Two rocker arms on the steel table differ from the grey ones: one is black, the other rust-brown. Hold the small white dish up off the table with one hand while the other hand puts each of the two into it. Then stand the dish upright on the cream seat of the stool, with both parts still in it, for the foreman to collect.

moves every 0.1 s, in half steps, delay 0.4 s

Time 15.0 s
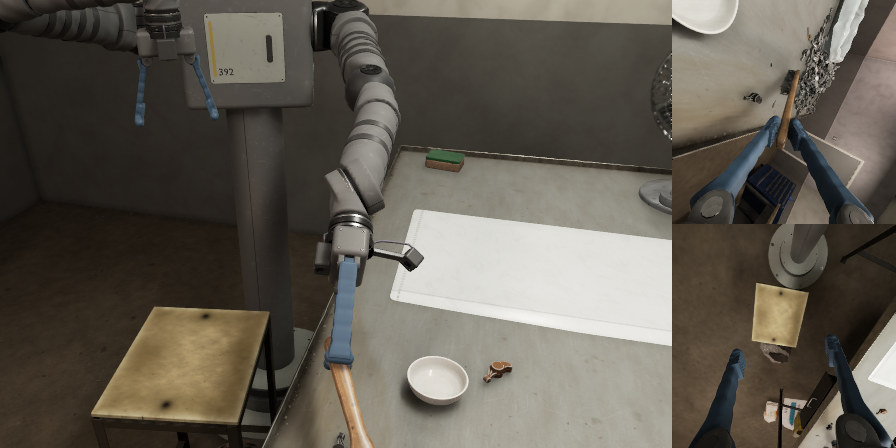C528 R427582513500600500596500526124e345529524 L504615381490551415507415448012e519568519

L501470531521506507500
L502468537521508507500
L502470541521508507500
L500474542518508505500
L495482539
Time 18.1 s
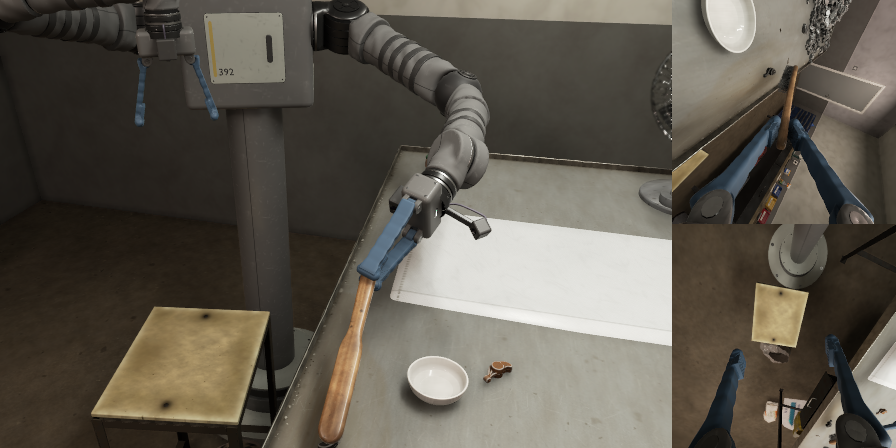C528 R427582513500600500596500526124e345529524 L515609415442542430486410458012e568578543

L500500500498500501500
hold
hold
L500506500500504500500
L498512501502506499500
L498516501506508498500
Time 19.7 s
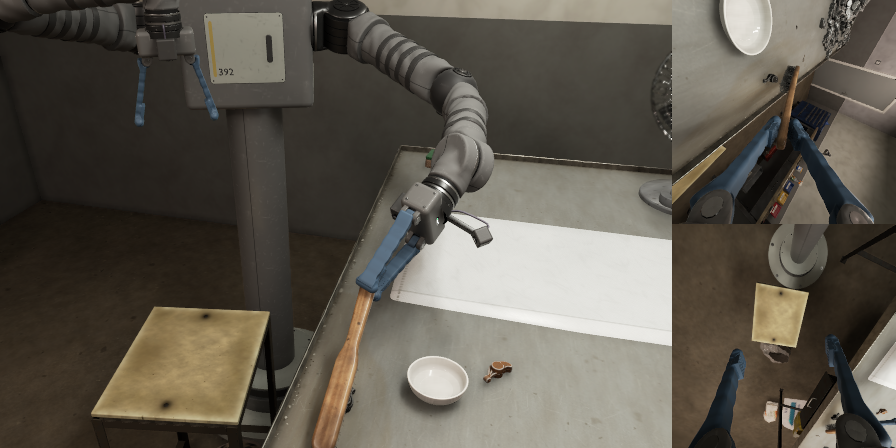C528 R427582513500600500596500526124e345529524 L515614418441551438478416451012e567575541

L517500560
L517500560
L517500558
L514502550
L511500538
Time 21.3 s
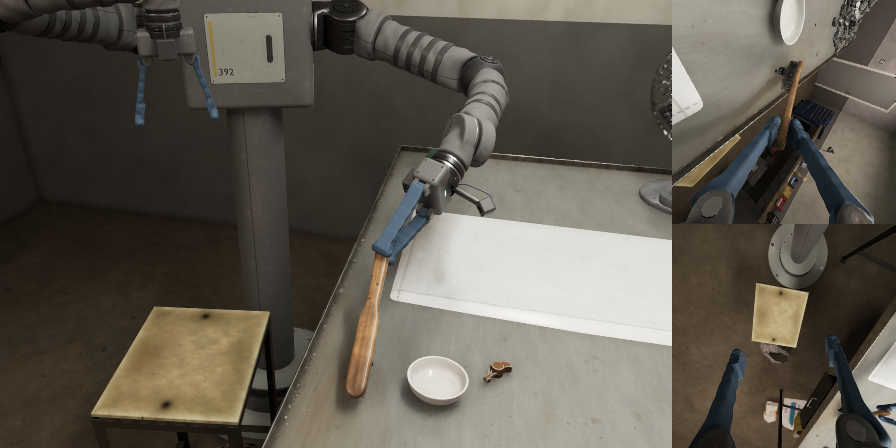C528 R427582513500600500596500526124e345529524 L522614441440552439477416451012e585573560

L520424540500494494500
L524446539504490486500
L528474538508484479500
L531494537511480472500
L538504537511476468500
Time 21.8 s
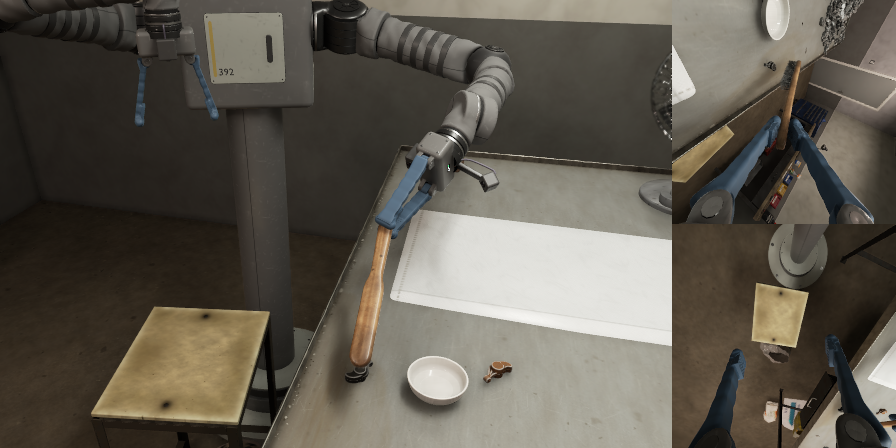C528 R427582513500600500596500526124e345529524 L523599446441549436480414453012e590566567

L542508538511474468500
L542508538513472467500
L543508540513472465500
L542508538513472465500
L543508540513474465500
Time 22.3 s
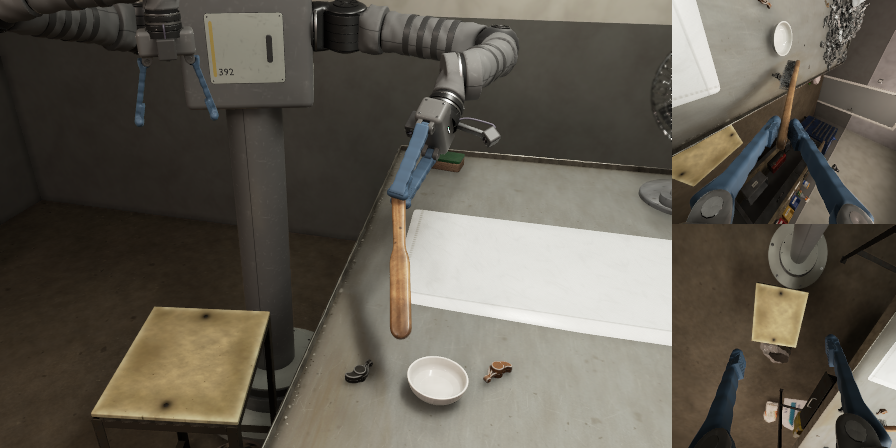C528 R427582513500600500596500526124e345529524 L530595454461563433472423443012e594557572

L543508542513474465500
L542508544513472465500
L541510547513472465500
L539512547513472465500
L538514552511472466500e483472471
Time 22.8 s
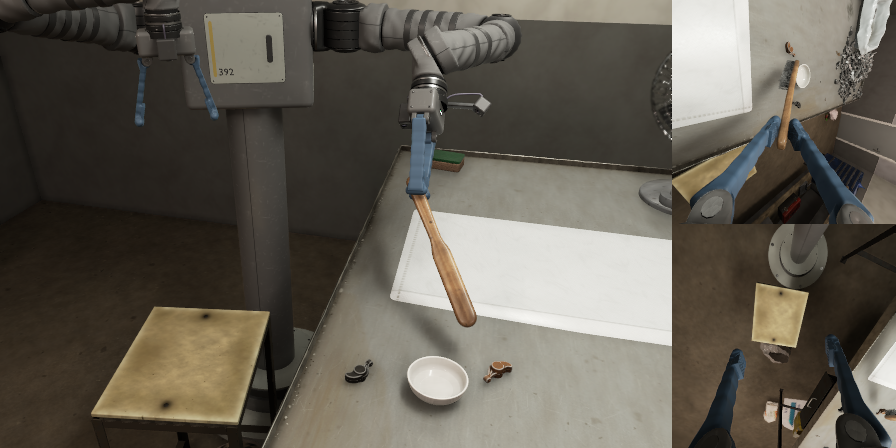C528 R427582513500600500596500526124e345529524 L540597463493576435467437430012e593552572

L535516556508470464500
L535520563508468464500
L530524568507468467500e473444464
L524530576504468470500e462408461
L523532585499468469500e447384455
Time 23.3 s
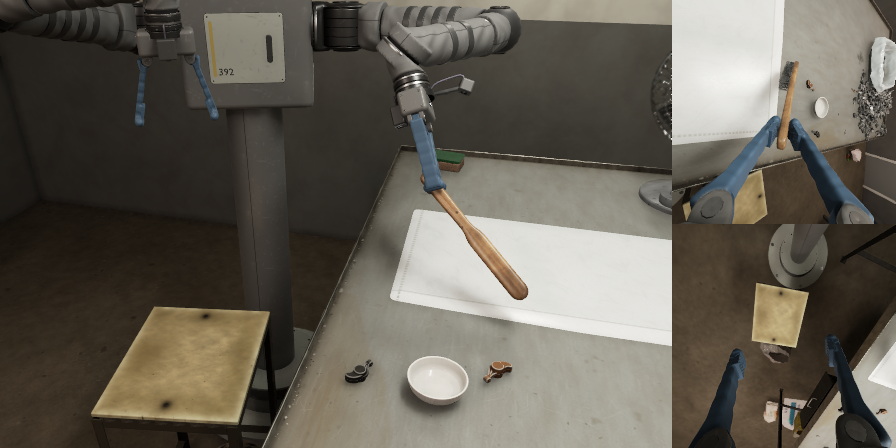C528 R427582513500600500596500526124e345529524 L548600473526579444470452418012e591547567

L523538600497464470500e432386445
L523540608498462471500e418406434
L520540613500460473500e417440428
L518540613505460474500e424476426
L515538610509460474500
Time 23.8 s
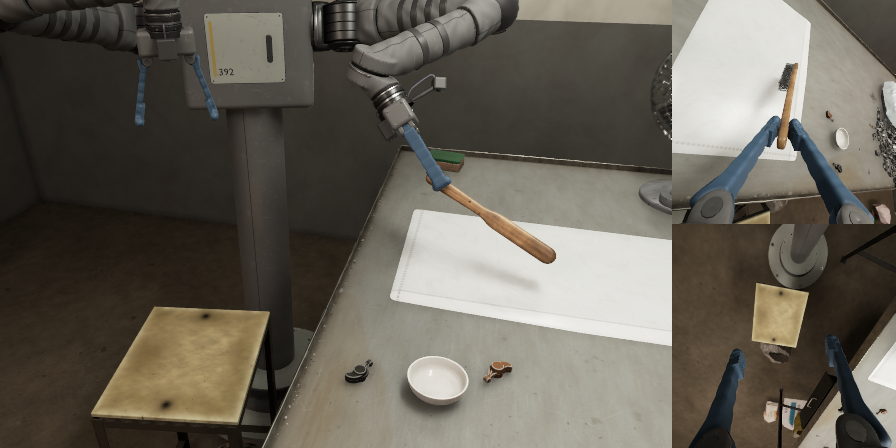C528 R427582513500600500596500526124e345529524 L554605489556570455480459411012e582530558

L512536605512460478500
L510532601517460480500
L511530597520460482500
L511530597522460481500
L509530595522462483500
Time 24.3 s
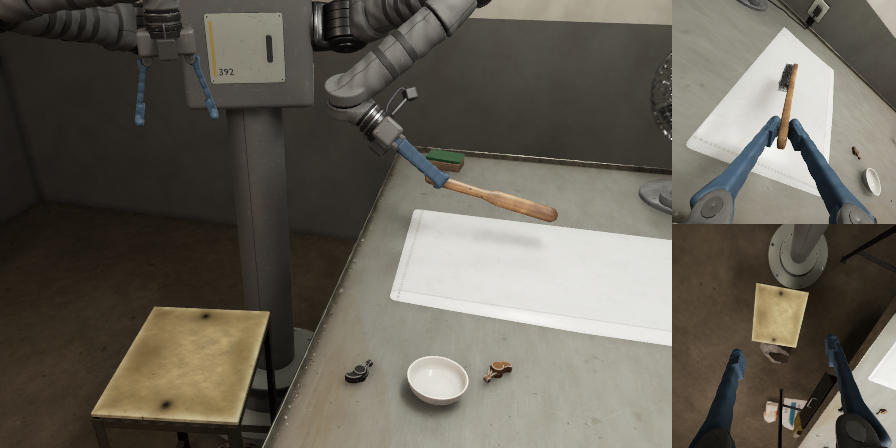C528 R427582513500600500596500526124e345529524 L558614512579557476499462408012e567524544

L506534600523468487500
L503538603525474493500
L500542602527484499500
L498544594526492503500
L495544585525498507500
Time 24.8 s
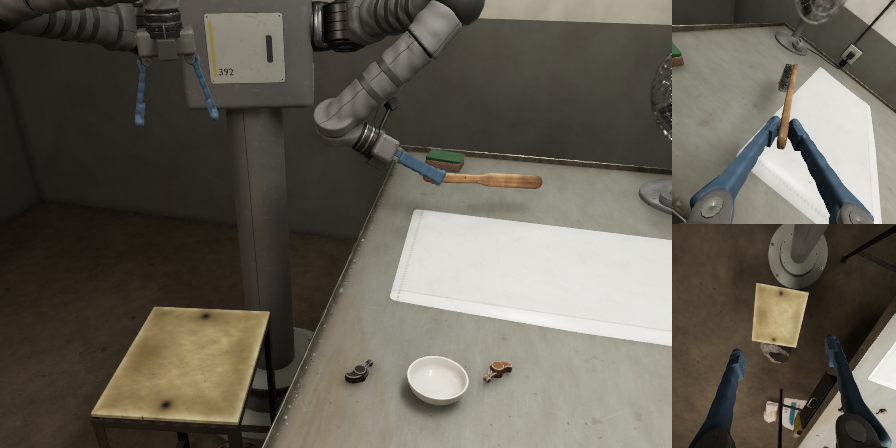C528 R427582513500600500596500526124e345529524 L560620533588547509523474406012e562533536

L496542578522500510500
L495534562517502510500
L496524545512502507500
L498512523
L499506511504500501500
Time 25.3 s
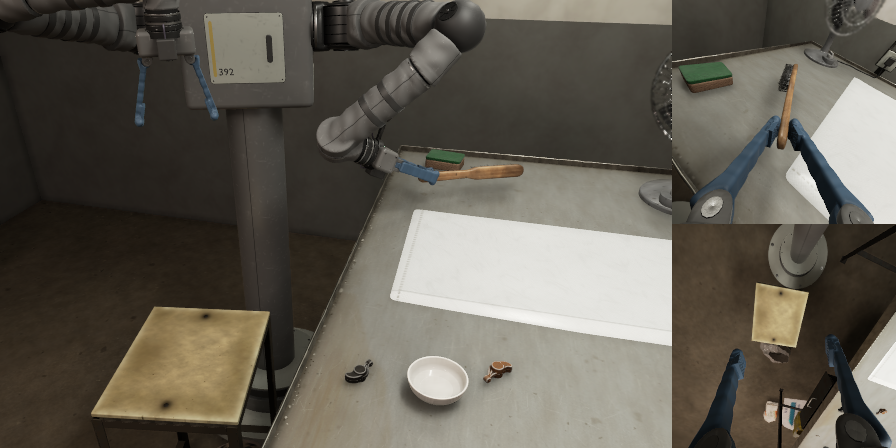C528 R427582513500600500596500526124e345529524 L560630554586544525531492405012e565545537

hold
L500500500
hold
hold
L499506502501500496500
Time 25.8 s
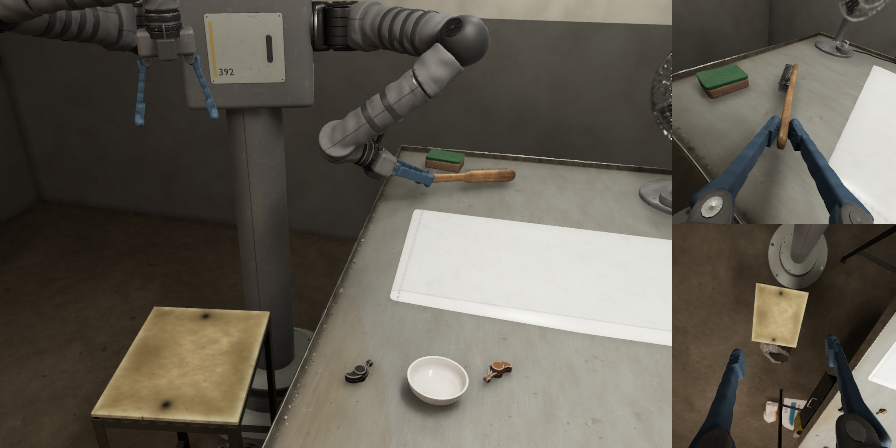C528 R427582513500600500596500526124e345529524 L560634562585546527531500405012e567549538

L498514507
L499524513502502493500
L501528516
L501530516501502496500
L498526513501502498538
L498516509501502498500
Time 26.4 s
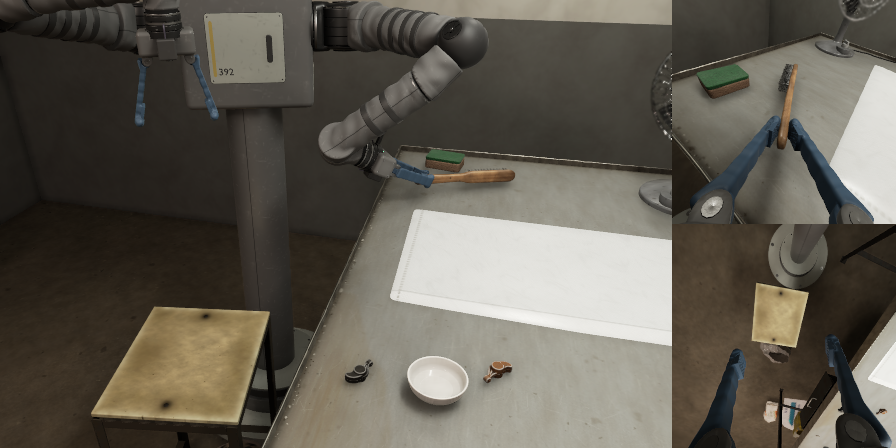C528 R427582513500600500596500526124e345529524 L559635562585545527531500405012e566552536

L499508504
hold
hold
hold
hold
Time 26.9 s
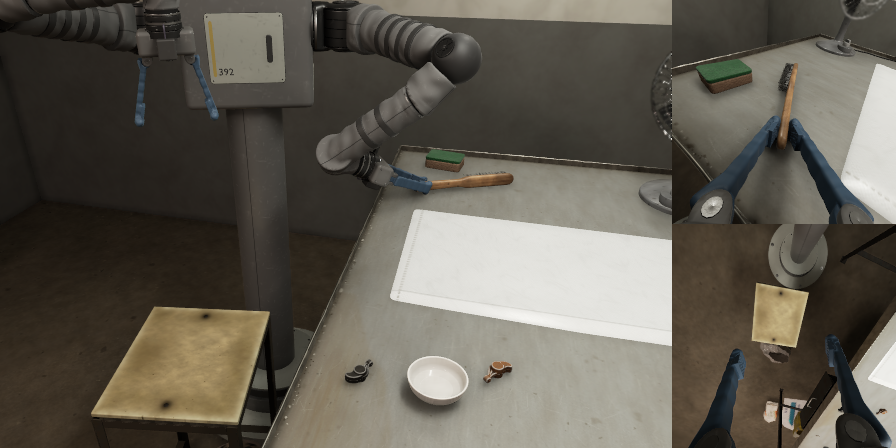C528 R427582513500600500596500526124e345529524 L559641565587542526529500404012e563558535

hold
R505502494499502498494 L501492498
R511506487499506496500 L503480495
R521510473500514492500 L501458489
R530514460501520487500 L498446480501502502500
R542520444499528482500 L496452457503510503500
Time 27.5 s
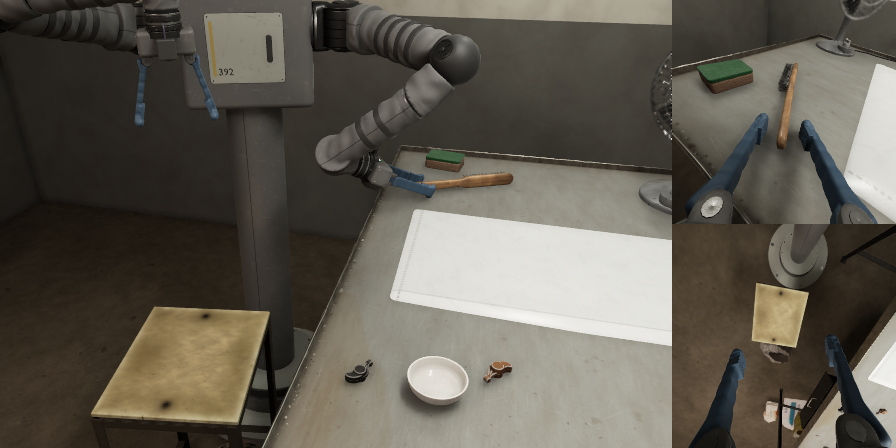C528 R427582513500600500596500526124e345529524 L559641565587542526529500404050e563557535

R550524434498534478500 L491468434506518507500
R556528428497538476500 L487482404509526508500
R558528427497538476500 L483488382510532512500
R556528428499538475500 L480492366510536514500
R555528430499538475500 L480492360511538516500
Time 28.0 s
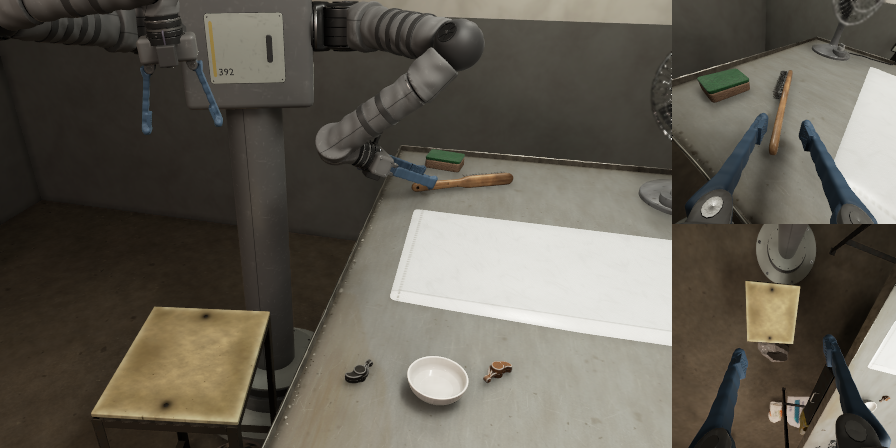C528 R433585505508600499599492513118e347535521 L559632560587543524526502403050e563547535

R551528433502538477500 L480492360509540516500
R550526436502538477500 L480490360509542516540
R547524440503540476500 L479488362509542516540
R543524442505540476500e515562494 L478488361509544516540
R541526447507538475500 L478488361509544516540
